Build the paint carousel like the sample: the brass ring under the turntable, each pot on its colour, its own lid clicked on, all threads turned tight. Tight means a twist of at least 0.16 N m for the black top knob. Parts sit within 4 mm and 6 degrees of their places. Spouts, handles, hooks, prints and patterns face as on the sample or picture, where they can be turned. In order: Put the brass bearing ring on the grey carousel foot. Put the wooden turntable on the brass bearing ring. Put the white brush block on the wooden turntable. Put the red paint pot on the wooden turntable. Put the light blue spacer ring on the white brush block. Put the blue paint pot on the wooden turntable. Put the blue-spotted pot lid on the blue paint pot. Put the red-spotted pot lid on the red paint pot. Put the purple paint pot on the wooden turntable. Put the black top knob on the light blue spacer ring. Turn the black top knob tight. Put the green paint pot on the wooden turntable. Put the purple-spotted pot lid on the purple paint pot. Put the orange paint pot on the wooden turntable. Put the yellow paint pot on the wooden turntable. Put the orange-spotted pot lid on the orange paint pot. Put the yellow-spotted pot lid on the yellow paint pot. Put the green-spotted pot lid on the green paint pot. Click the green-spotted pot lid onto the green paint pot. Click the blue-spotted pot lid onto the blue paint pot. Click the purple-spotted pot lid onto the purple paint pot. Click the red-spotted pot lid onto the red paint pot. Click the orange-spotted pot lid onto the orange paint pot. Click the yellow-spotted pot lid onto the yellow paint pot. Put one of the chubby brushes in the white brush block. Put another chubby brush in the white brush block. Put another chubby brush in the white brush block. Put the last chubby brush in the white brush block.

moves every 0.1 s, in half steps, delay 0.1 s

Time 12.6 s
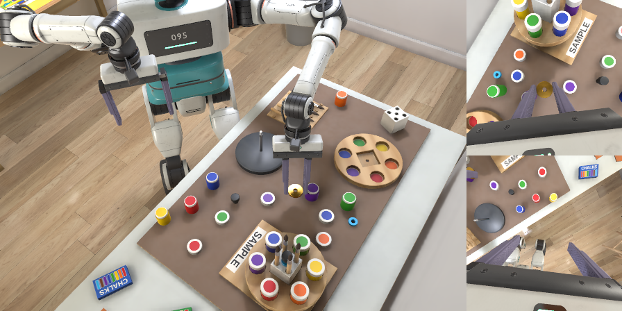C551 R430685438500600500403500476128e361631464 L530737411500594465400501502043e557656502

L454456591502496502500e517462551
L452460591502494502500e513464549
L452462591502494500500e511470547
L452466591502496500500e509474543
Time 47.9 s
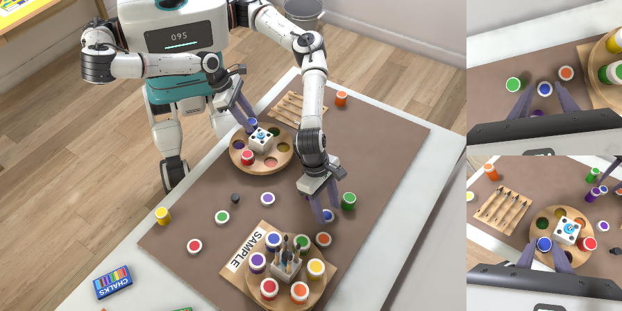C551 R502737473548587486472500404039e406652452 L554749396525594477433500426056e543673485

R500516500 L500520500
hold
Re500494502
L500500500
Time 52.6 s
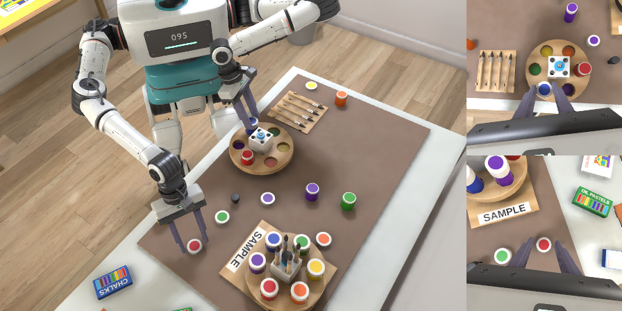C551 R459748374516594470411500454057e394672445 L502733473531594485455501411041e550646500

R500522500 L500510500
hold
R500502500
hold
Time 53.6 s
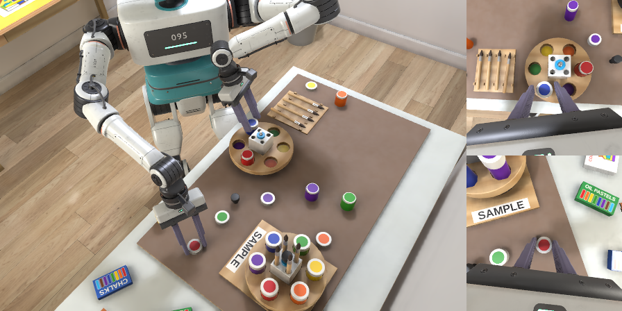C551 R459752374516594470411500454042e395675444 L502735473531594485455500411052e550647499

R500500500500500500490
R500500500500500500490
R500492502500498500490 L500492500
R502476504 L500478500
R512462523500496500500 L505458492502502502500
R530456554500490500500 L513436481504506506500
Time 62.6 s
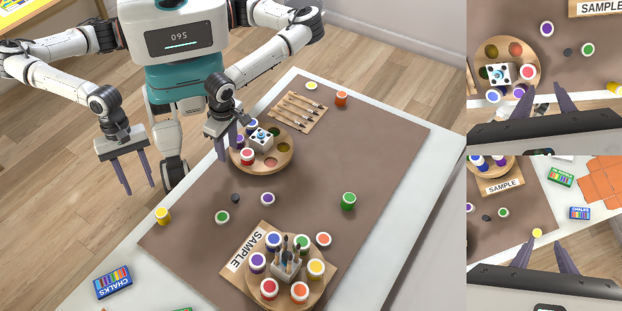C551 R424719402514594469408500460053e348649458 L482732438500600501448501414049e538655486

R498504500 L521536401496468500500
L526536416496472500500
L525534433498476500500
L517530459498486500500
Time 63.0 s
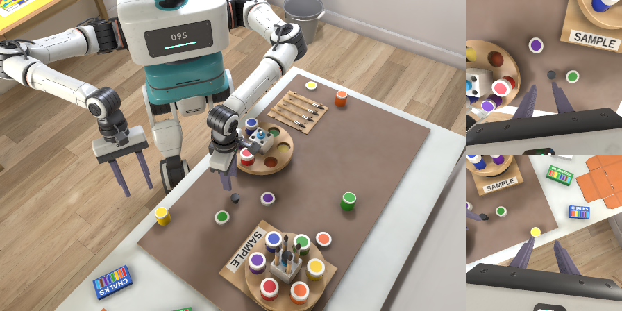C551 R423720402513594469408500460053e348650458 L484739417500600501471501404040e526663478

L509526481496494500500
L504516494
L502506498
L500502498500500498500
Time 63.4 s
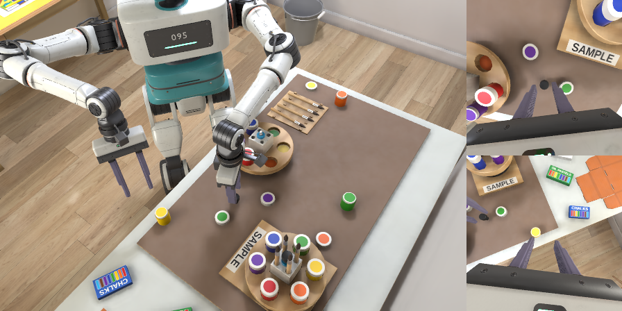C551 R423720402513594469408500460053e348650458 L487744412499600500478500402040e523667476

hold
L500500500500500500500
hold
hold
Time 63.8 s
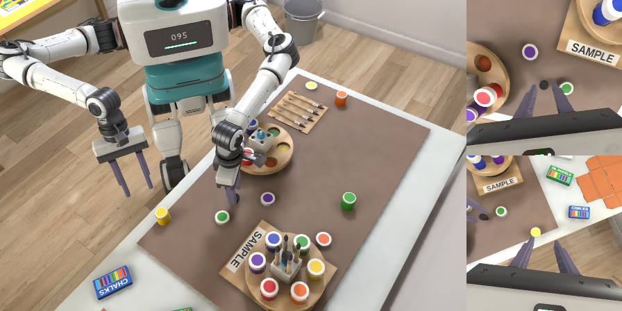C551 R423720402513594469408500460053e348650458 L487744411500600500478500402040e523667476

hold
L500516500
L500532502
L500532502500498500500
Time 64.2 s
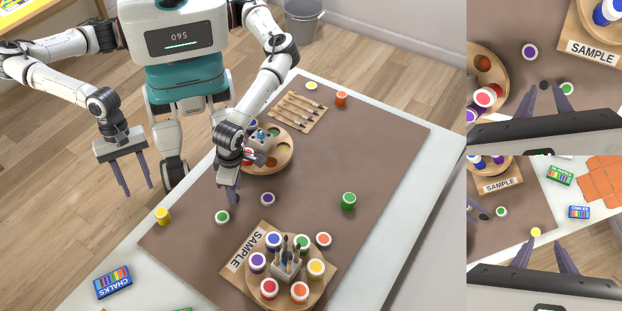C551 R423720402513594469408500460053e348650458 L487747411500600500478500402040e523669476

L502522500
hold
L500504500
L498500500500500500460
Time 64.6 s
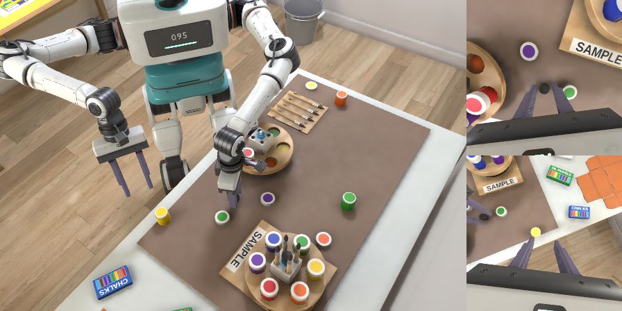C551 R423720402513594469408500460053e348650458 L487751411500600500479500402040e523670476

hold
hold
hold
hold
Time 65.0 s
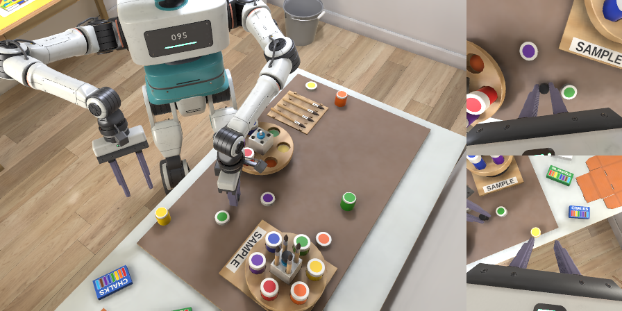C551 R423720402513594469408500460053e348650458 L487751411500600500479500402025e523670476

hold
L500498500
L502484500500498500500
L502470502500494500500
L505454514500484500500
L512444527500474500500
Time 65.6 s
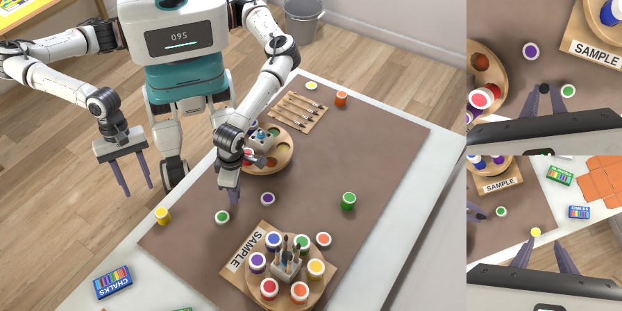C551 R423720402513594469408500460053e348650458 L487746412500600500482500402025e524669476

L519444539500466500500e542450529
L523450550500464500500
L524456554502464500500
L526462556502464500500
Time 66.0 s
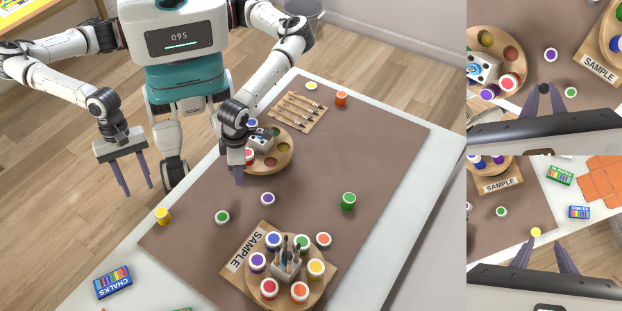C551 R423720402513594469408500460053e348650458 L491734421500600499508499400025e532659482

L526466558502464500500
L526468558502464500500
L524470558502464500500
L524472558502466500500
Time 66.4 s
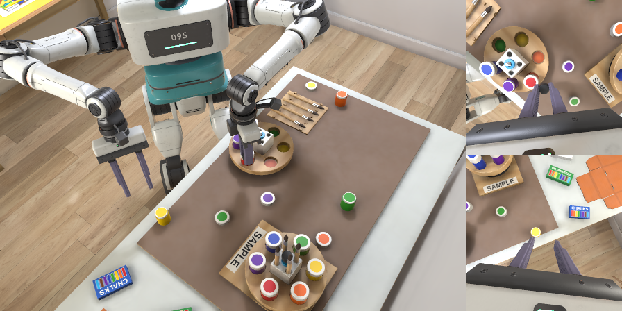C551 R423720402513594469408500460053e348650458 L497727434500600500535500406025e543652491

L526472558500466500500
L528472558500464500500
L526474560502464500500
L524478558502466500500e527480548
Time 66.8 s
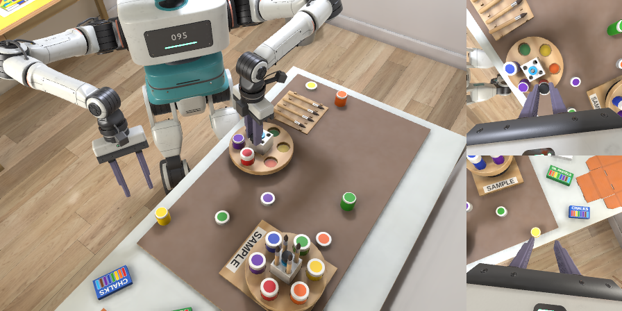C551 R423720402513594469408500460053e348650458 L503721447500600499559499419025e552647501

L521486549502470500500
L517496539502476500500
L511508523502486500500
L505516508
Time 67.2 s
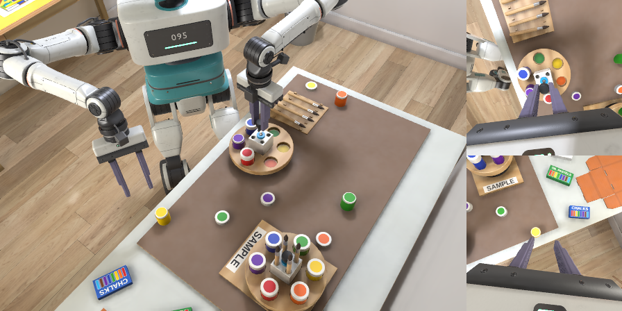C551 R423720402513594469408500460053e348650458 L507718457500600500574500433025e558644511

hold
L500504500
hold
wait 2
L498506496
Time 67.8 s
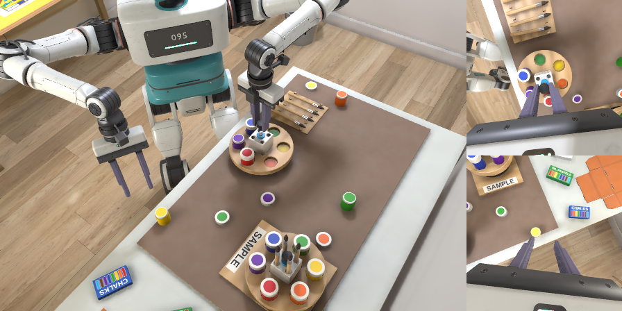C551 R423720402513594469408500460053e348650458 L507720457500600500574500433025e559645511

L498512496500498498500
L500514496
L500514498498500500500
L500514500
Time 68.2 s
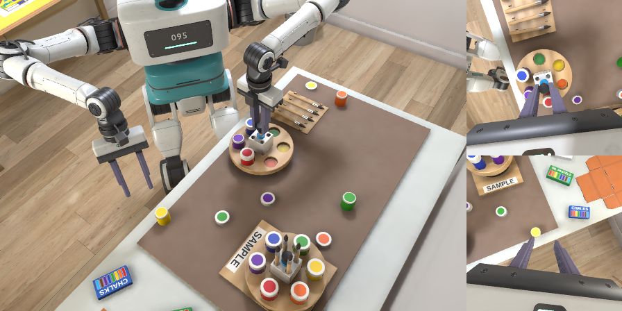C551 R423720402513594469408500460053e348650458 L507723456501600500575500434025e558646510

L500516500500508500500
L500516500502542500500
L498504500500578500500
L498504500500594500500e504510498
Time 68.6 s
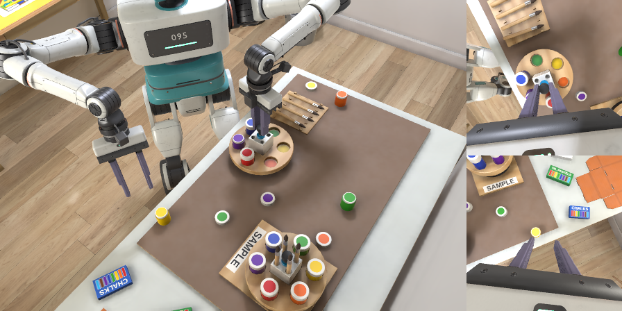C551 R423720402513594469408500460053e348650458 L507724457500600500559500419025e559647510

L498504498500598500500
L498504498500600500500
L498504498500600500500
L498504498500600500500e504514496
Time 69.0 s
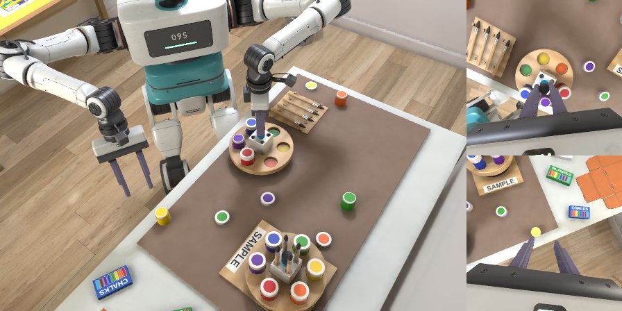C551 R423720402513594469408500460053e348650458 L507724457500600500489500401025e560651509

L498504498502600500500
L498504498502600500500
L498504498500600500500e502512496
L498504498500600500500
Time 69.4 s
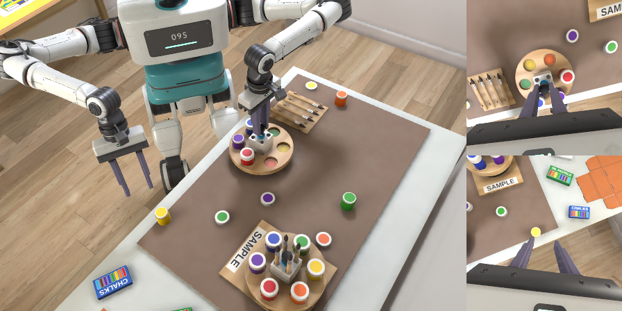C551 R423720402513594469408500460053e348650458 L507724457500600500425500434025e561654509

L498504498502600500500
L498504498502600498500e500510494
L498504498500598498500
L498504498500598500500
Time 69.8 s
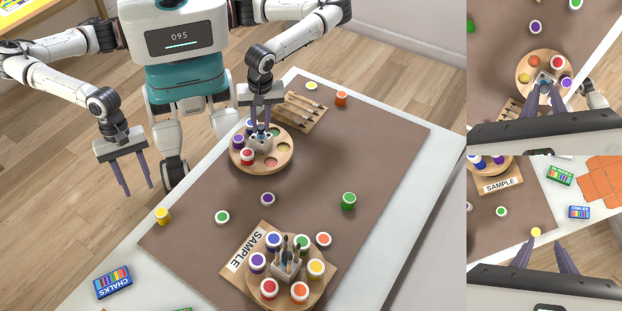C551 R423720402513594469408500460053e348650458 L508724457500600500401500512025e562657508

L498504498500594498500e500508496
L498504498500560498500
hold
hold
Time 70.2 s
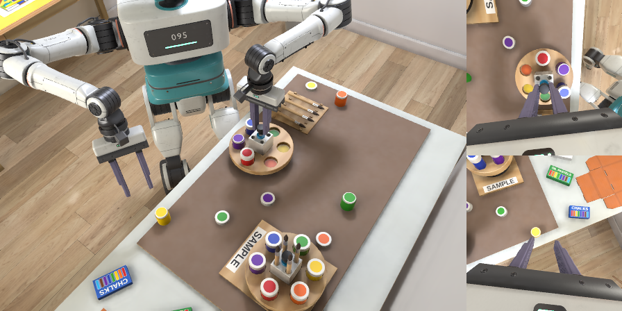C551 R423720402513594469408500460053e348650458 L508724457500600500415500553025e562658508

hold
L498504498498502500510
hold
L498504498500500500500
hold
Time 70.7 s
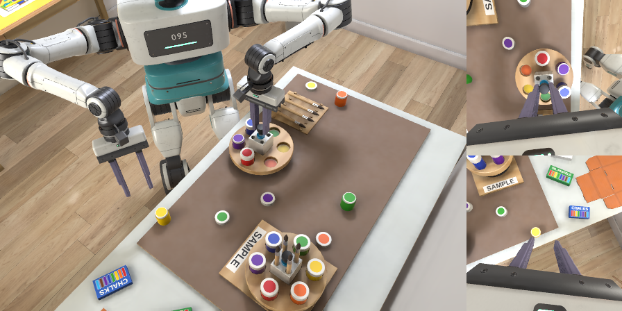C551 R423720402513594469408500460053e348650458 L508724457500600500416500554025e562658508

hold
hold
L500500500498476500500
L500500500498434500500
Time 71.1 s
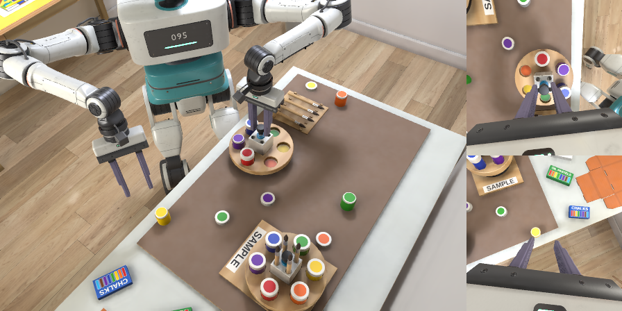C551 R423720402513594469408500460053e348650458 L507725457500600500414500552035e562658508

L500500500500404500500e496486502
L500498500500394500500
L500498500500394500500
L500500500500394500500e496486502
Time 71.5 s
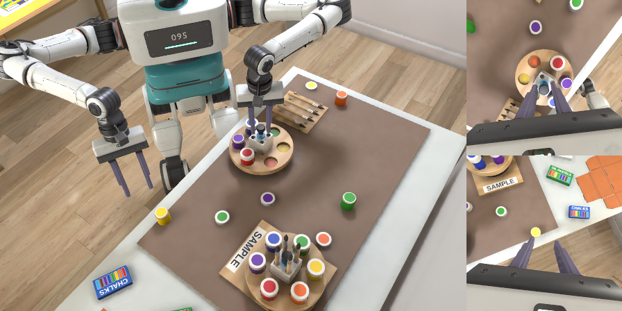C551 R423720402513594469408500460053e348650458 L507725457500600500401500483035e562656508

L500502500500394500500
L498500500498394500500
L498500500498394502500e496484504
L500500500498394502500
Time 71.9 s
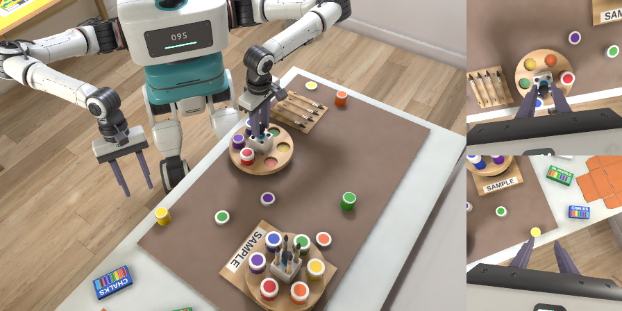C551 R423720402513594469408500460053e348650458 L507725457501600500444500417035e561654508

L500498500500394500500
L500500500500394500500e494484504
L500500498498394500500
L500500500498394500500
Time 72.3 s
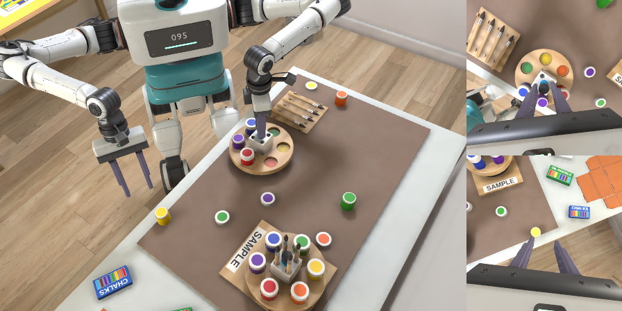C551 R423721402513594469408500460053e348650458 L507725456500600500521500402035e560650509

L502500500500394500500e494482504
L500500500500394502500
L500500500498394502500
L502500500498394500500e492480505
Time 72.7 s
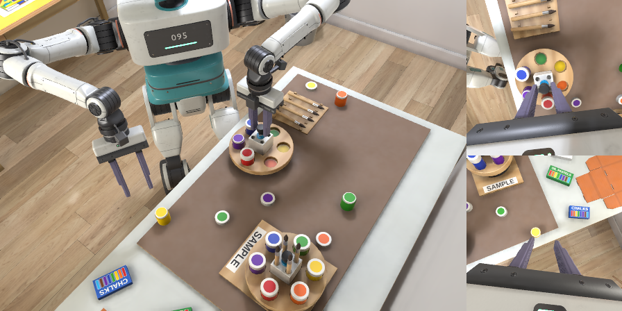C551 R423720402513594469408500460053e348650458 L507725456500600500585500447035e559647510

L500498500500394500500
L500498500500394500500
L500500500500394500500e488478503
L500500502500394500500
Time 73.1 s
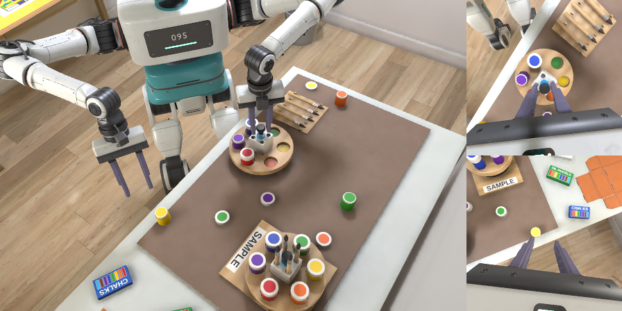C551 R423720402513594469408500460053e348650458 L507725456500600500597500525035e557643511

L500500500498394500500
L500500500498394500500e494490502
L500500500500396500500
L500500500500396500500e496496500
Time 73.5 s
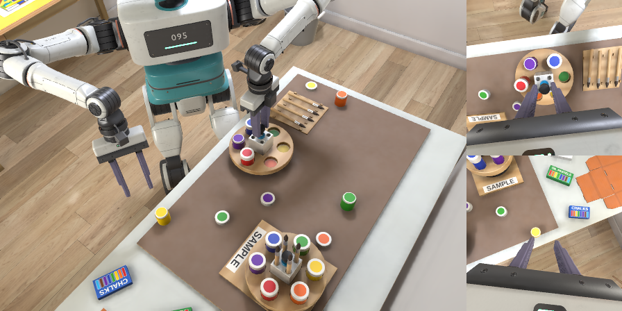C551 R423720402513594469408500460053e348650458 L507725457500600499549500587035e555639512

L500500500500418500500e504508498
L500500500500460500500
hold
hold
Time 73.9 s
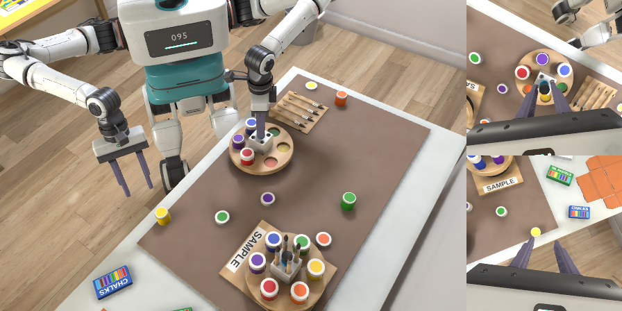C551 R423720402513594469408500460053e348650458 L507725457500600500504500600035e555639512

L500500500500500500465
hold
hold
hold
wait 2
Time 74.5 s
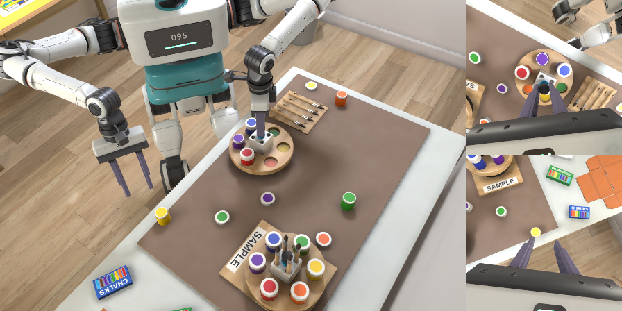C551 R423720402513594469408500460053e348650458 L507725457500600500504500600025e555639512

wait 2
L500500498500546500500
L500500498500590500500
L500500498500604500500
L500500498500606500500
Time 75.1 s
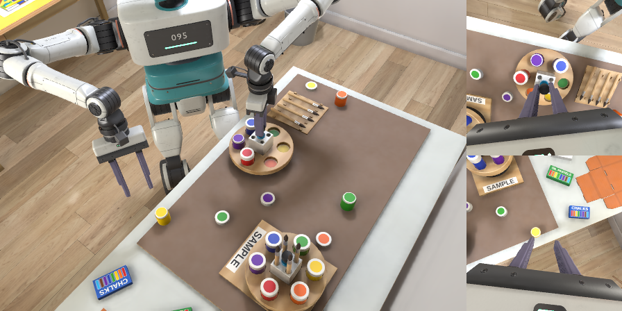C551 R423720402513594469408500460053e348650458 L507725457500600500536500593025e556641511

L500500498500608500500
L500500498500608500500e506514496
L500500498502608500500
L498500498500606498500
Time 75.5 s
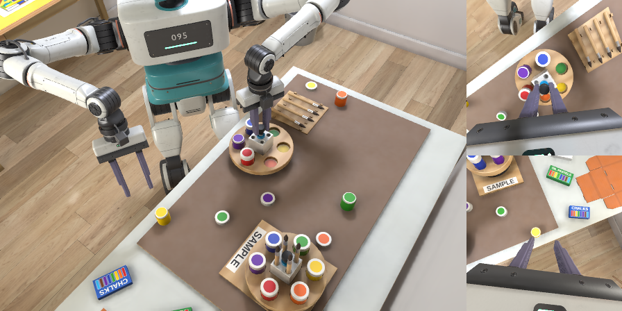C551 R423720402513594469408500460053e348650458 L507725457500600500592500538025e559646511

L498500498500606498500
L498500498500608500500e504514496
L498500498500608500500
L498500498500608500500
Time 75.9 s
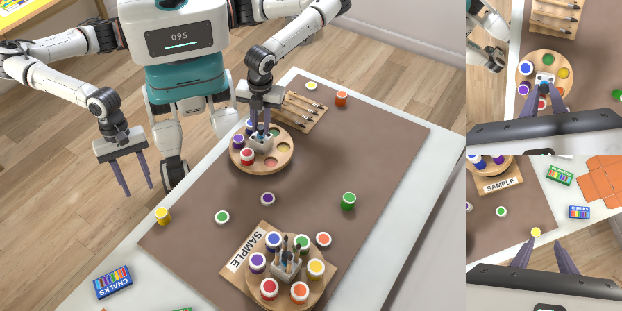C551 R423720402513594469408500460053e348650458 L508725457500600500592500460025e560650510

L498500498500606500500
L498500498500606500500e504510498
L498500498500608500500
L498500498500608500500
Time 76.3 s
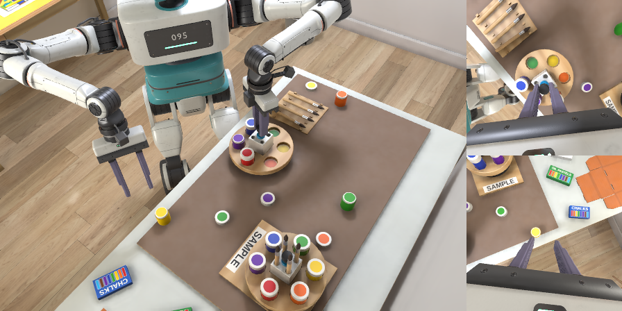C551 R423720402513594469408500460053e348650458 L508725457500600500535500406025e561653509

L498500498500608500500
L498500498500608500500e502510498
L498500498500606500500
L498500498502606500500
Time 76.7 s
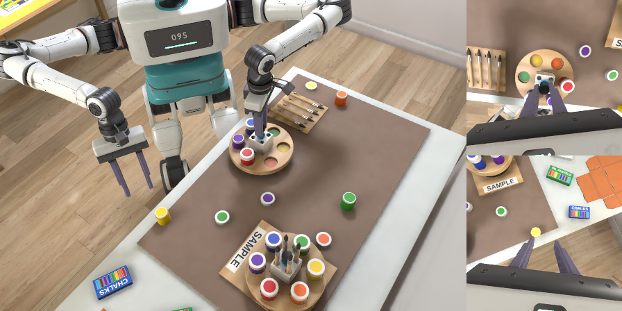C551 R423720402513594469408500460053e348650458 L508725457500600500456500410025e562656508

L498500500502608500500e502512496
L498500500500608500500
L498500498500606498500
L498500498500606498500e500508496
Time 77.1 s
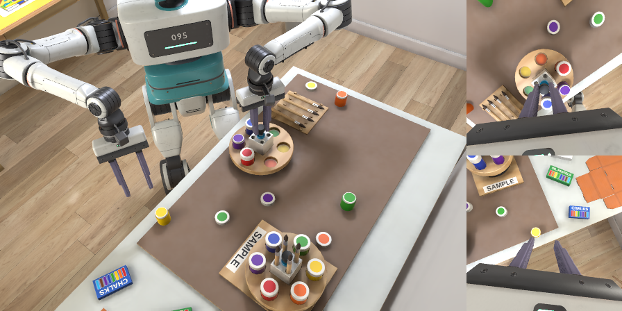C551 R423720402513594469408500460053e348650458 L508725457500600500405500470025e563659508

L498500498500608498500
L498500498500600498500
L498500498500562498500
L498500498498522500500
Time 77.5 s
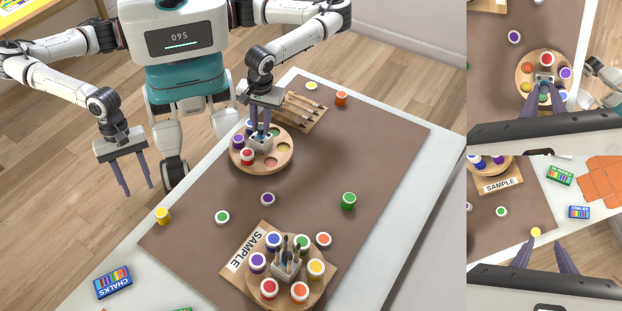C551 R423720402513594469408500460053e348650458 L508725457500600500411500546025e563662507

L498500498498504500500
hold
L498500498500500500510
hold
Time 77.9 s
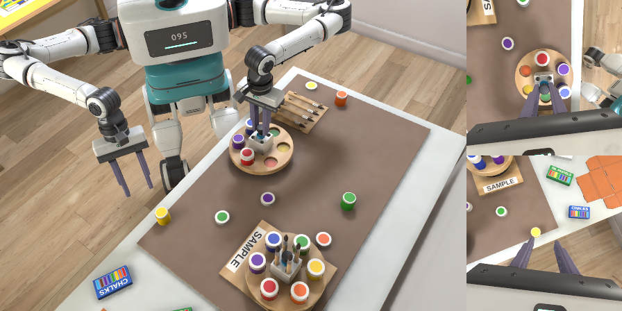C551 R423720402513594469408500460053e348650458 L508725457500600500416500554025e563662507

hold
hold
L500500500498494500500
L500500502498456500500e500490504
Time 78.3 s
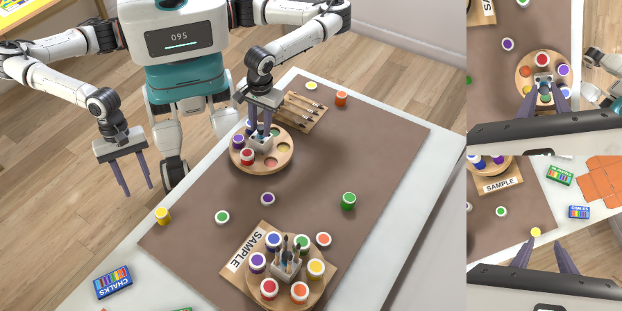C551 R423720402513594469408500460053e348650458 L507725456500600500416500554035e563662507

L500500502500414500500
L500500500500398500500
L500500500500394500500e496484502
L500500500500394500500
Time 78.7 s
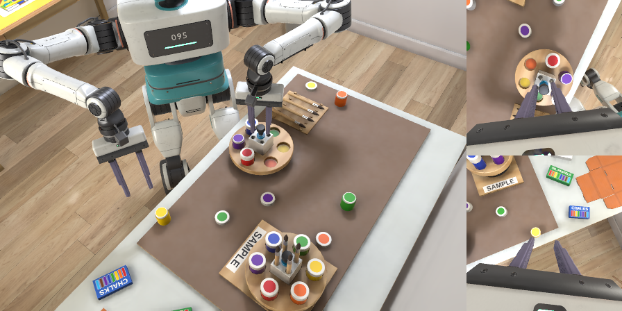C551 R423720402513594469408500460053e348650458 L507725457500600500400500505035e563660507

L500498500500394500500
L502500500500394500500
L500500500498394500500e500486506
L500500500498394500500
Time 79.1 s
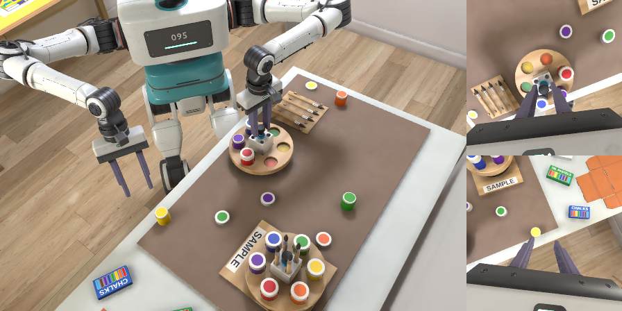C551 R423720402513594469408500460053e348650458 L507725457501600500427501431035e562658507

L500500500498394502500
L500502500500394502500e496484504
L500500500500394500500
L500498500500394500500
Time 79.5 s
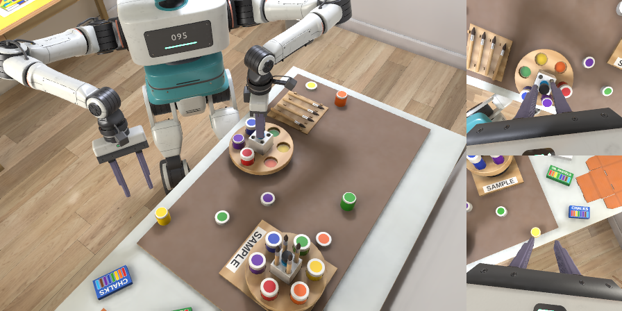C551 R423720402513594469408500460053e348650458 L507725457500600500499500400035e561654509

L500500500498394500500
L500500500498394500500e496484504
L500500500500394500500
L500500500500394500500
